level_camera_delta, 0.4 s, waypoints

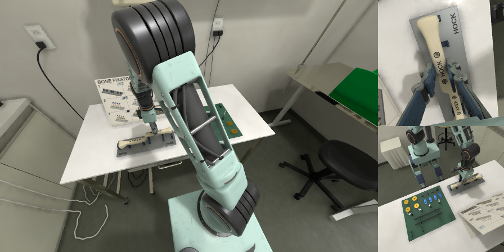R -192 570 442, 1 100 -1, 25 -1 -97, 23. Base. Camera 1421, 0 76 64, 100 0 0

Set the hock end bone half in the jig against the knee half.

R493500490499500501477
